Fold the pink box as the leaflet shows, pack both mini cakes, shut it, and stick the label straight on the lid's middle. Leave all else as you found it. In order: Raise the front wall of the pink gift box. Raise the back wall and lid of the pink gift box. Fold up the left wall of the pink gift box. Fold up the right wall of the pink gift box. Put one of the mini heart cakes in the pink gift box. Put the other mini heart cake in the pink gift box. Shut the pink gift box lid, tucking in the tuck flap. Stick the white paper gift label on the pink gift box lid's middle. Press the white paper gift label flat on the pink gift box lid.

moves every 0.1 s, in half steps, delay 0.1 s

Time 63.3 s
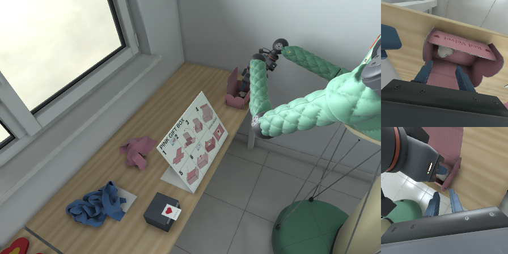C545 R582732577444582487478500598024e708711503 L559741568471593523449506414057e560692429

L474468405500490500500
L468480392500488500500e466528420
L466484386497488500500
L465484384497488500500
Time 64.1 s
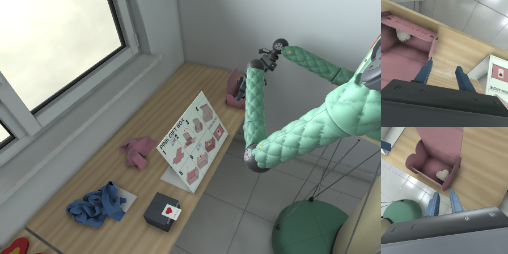C545 R582732577444582487478500598024e708711503 L547730527469593518462505407057e548703394

L464488383497488500500e481510410
L460490388499488498500e482506411
L455494387497488500500e481504407
L451496393498488501500e481498410
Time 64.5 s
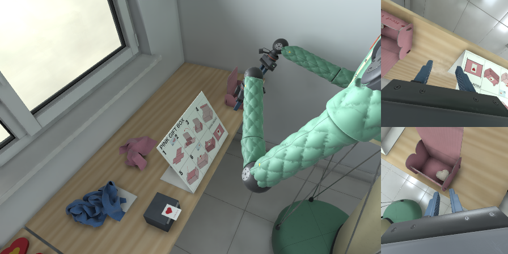C545 R582732577444582487478500598024e708711503 L539727504468593515470505405057e543706374

L450500394498488501500e481494410
L444502391500488500500e481490404
L444502393499490498500
L444502396497490500500
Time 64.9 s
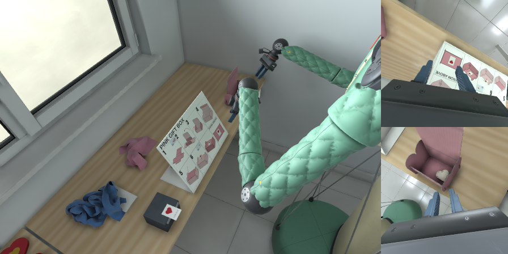C545 R582732577444582487478500598024e708711503 L528727482466593512478504403057e539705353

L443500395498488501500
L447500396500488500500e487476408
L443500392500488500500e486470403
L444500393498488501500e488468406
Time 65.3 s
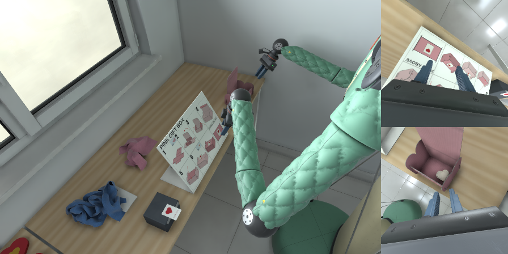C545 R582732577444582487478500598024e708711503 L518728464466593509484504401057e537701333

L447502396498490501500e494466410
L445502395500490500500e494462410
L444502391499488498500e495458409
L446500392500488500500e495454411
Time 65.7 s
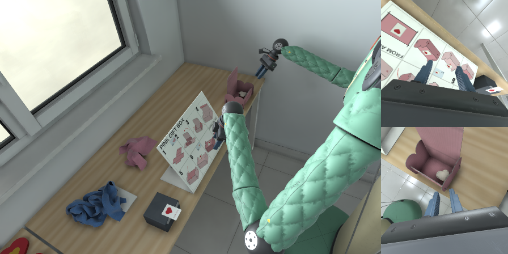C545 R582732577444582487478500598024e708711503 L505728440465593506493503400057e536694312

L447500396498488501500e497452417
L443502392498488501500e497448417
L445502395500488500500e498444422
L445500395500490500500
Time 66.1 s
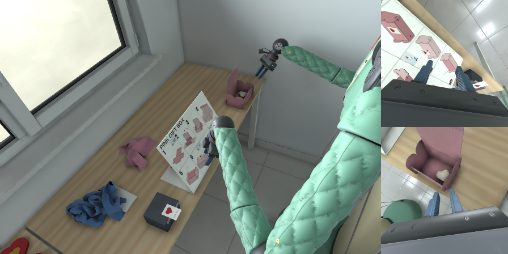C545 R582732576444582487478500598024e708711503 L493729418465594502501503400057e535683293

L447500396498490501500
L445500398497488500500
L440500402497488500500
L435500417500490500500e492446458
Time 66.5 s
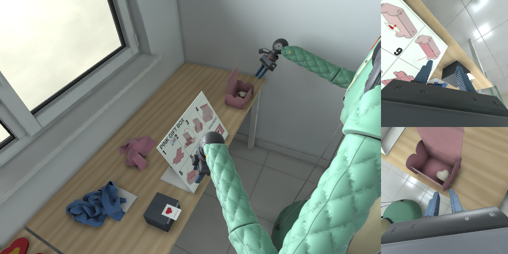C545 R582732576444582487478500598024e708711503 L482730397465594499509502400057e535670276

L423500431500490500500e486458473
L407498446498488501500e481476495
L397498463498488501500
L392498472498488501500
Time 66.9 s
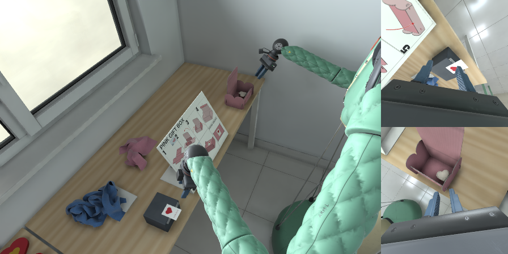C545 R582732576444582488478500598024e707711503 L465730382465594496517502401057e533661270

L390500476500488500500
L393500486500490500500
L393502502498490501500
L397508519498490501500
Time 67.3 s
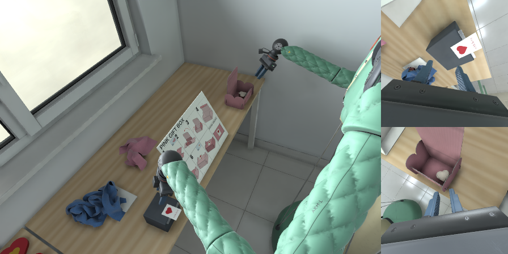C545 R582732576444582487478500598024e708711503 L442731377466594493525501403057e528663276

L400514535500488503500
L400518545500488503500e453540608
L401520552498488501500e448534617
L402516551498490501500
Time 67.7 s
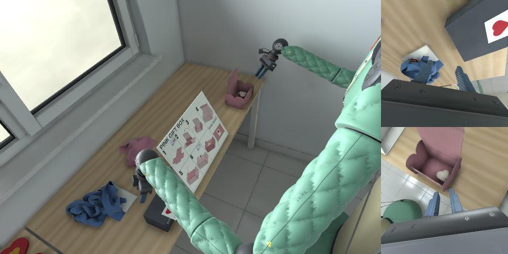C545 R582732576444582488478500598024e708711503 L421735383467594490533501405057e521670293

L404518553498490501500
L402516554500490503500
L404516553500490503500
L407516550500490503500
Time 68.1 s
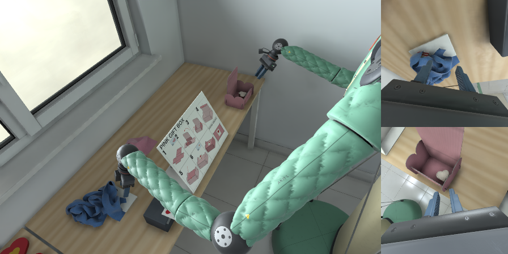C545 R582732576444582488478500598024e708711503 L400740393468594486540500408057e511674316

L414514547498490501500
L433510539498492501500
L456504528
L477500516500498503500
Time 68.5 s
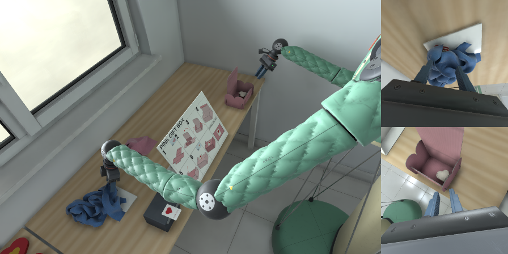C545 R582732576444582487478500598024e708711503 L381744403469594484546500411057e502672341

L491498508
hold
hold
L500496500
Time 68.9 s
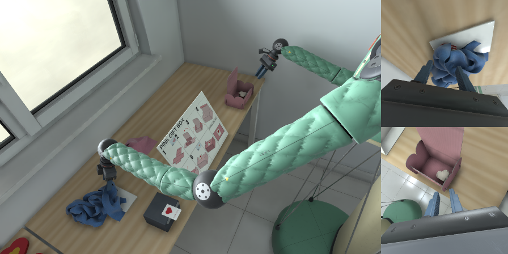C545 R582732576444582488478500598024e708711503 L378744405468593483547500412057e501670346

hold
hold
L504508499500500500513
L505520496e493494526
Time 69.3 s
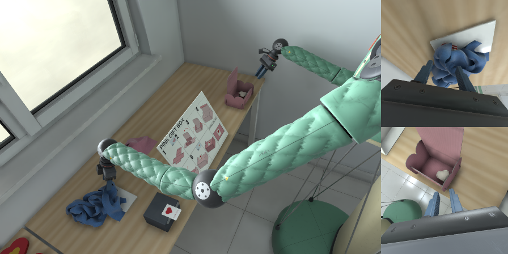C545 R582732576444582487478500598024e708711503 L377744405468593483547500412057e501670347

L505538493
L501546492
L503550497
L502542499
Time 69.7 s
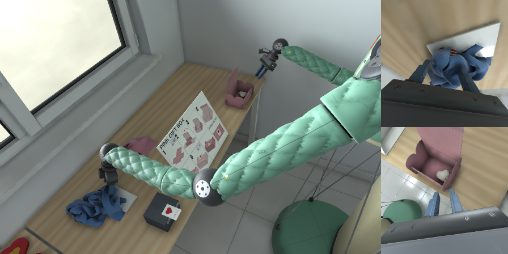C545 R582732576444582487478500598024e708711503 L378752404468593483547500412070e501671349

L503528500
L504514499
hold
hold
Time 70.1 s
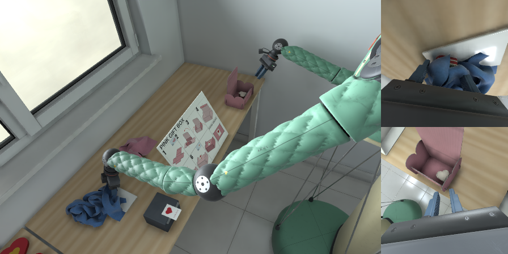C545 R582732576444582487478500598024e708711503 L377759404468593483547500412070e501672353

L502494499
hold
hold
hold
hold
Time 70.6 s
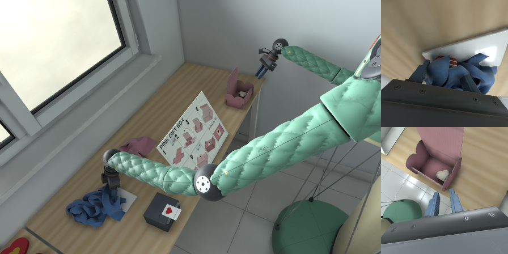C545 R582732576444582487478500598024e708711503 L378759404468593483547500412070e501672353

L506494501
hold
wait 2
L503496500500500500472
hold
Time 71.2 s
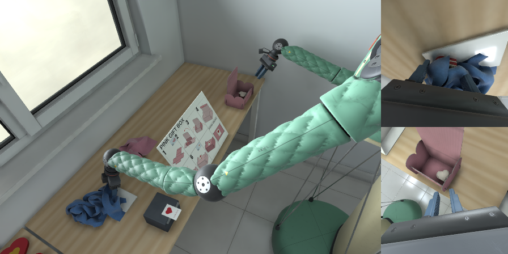C545 R582732576444582487478500598024e708711503 L378759404468593483547500412070e502672353

hold
hold
hold
hold
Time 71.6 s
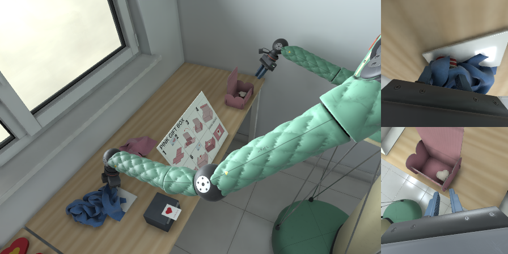C545 R582732576444582487478500598024e708711503 L378759404468593483547500412045e502672353

L502496499
hold
hold
hold
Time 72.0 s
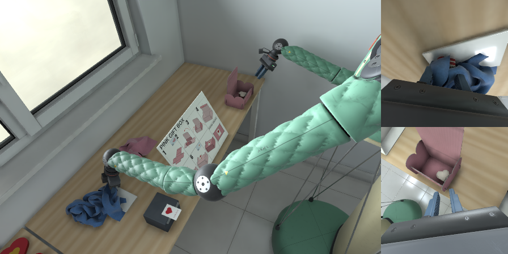C545 R582732576444582487478500598024e708711503 L378759404468593483547500412042e501672353

hold
L502494499
L502480499
L503460497
L512440493
L527428486500502500500
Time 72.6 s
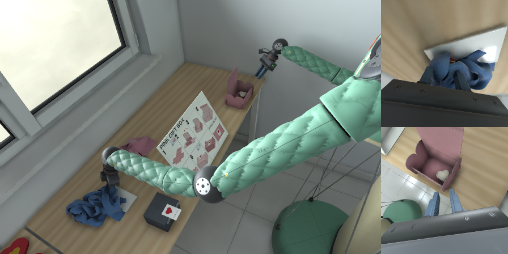C545 R582732576444582487478500598024e708711503 L378755404468593483547500412042e501672351

L551434477500506500500
L575448465500508500500e525510405
L593462455500510500500e534510390
L602468451499512498500
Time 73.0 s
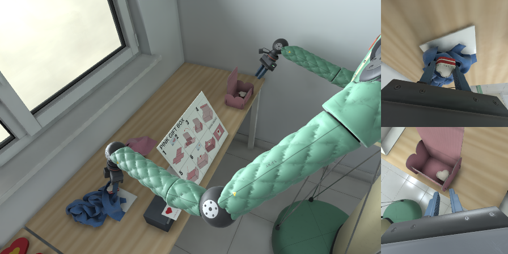C545 R582732576444582487478500598024e708711503 L389743399467593484543500410042e505674333

L605472451499512498500
L606472453499512498500
L607472451500512500500
L606472453500512500500e538476402
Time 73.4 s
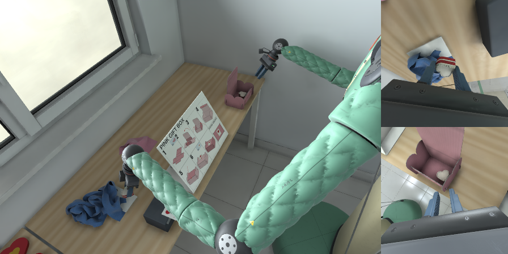C545 R582732576444582487478500598024e708711503 L410737389466593487535499406042e515674308

L606474453499510498500e535468404
L605474455499510498500
L607478464499512498500
L609482481500512497500
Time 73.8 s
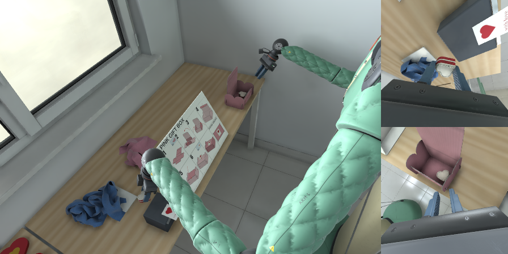C545 R582732576444582487478500598024e708711503 L431732379464593489528499404042e523667286

L611488497500512497500
L614492513499512498500
L617494523499512498500e521496478
L616496529500510500500e519500485
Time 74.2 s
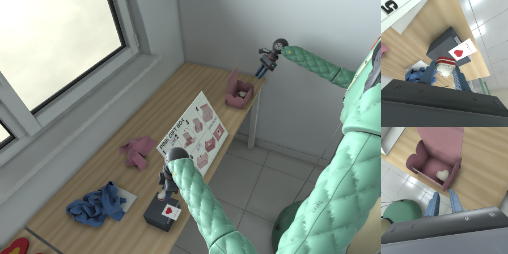C545 R582732576444582487478500598024e708711503 L453730380464593492519498402042e529661273

L609496535500510500500
L599498548499512498500
L586496567499512498500
L572496586500512500500
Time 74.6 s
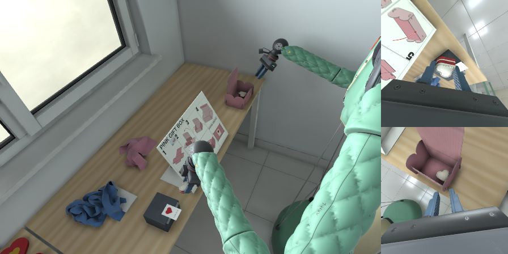C545 R582732576444582487478500598024e708711503 L474729388464593494511498401042e533663271

L562494599500512500500
L559494604500512500500e494570585
L556494604500510500500e491564587
L559494604500512500500e492562592
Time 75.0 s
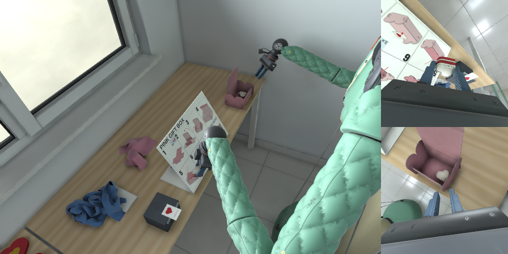C545 R582732576444582487478500598024e707711503 L487729407464593497503498400042e534676284

L558494603500512500500e495558595
L558494603500512500500
L556494601500512500500
L558494603500512500500
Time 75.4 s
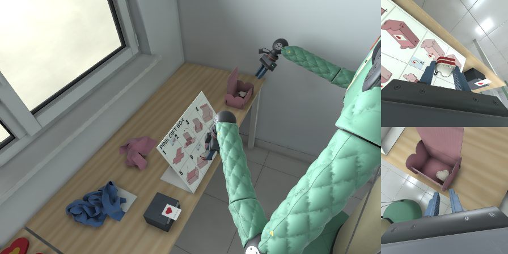C545 R582732576444582487478500598024e708711503 L498728429463593500495497400042e533687302

L558494603500512500500e499542607
L558496603500512500500e498536608
L555496599500512500500e501532605
L556496601500512500500e505530607
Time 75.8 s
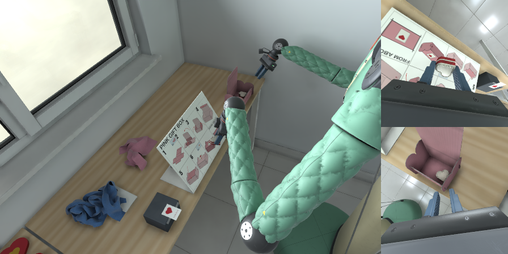C545 R582732577444582487478500598024e708711503 L510728450463593502486497401042e534696322

L558494603500512500500e507526610
L557494601500512500500e508522607
L556494601500512500500e509518609
L555494599500512500500e512514606
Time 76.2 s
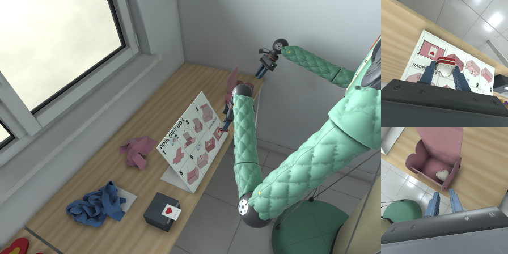C545 R582733577444582487478500598024e708711503 L522727471464593504478496403042e535702343

L555494599500512500500e515508607
L555494599500512500500e516504605
L555496602502512499500e518502607
L548498600502510499500e516498605
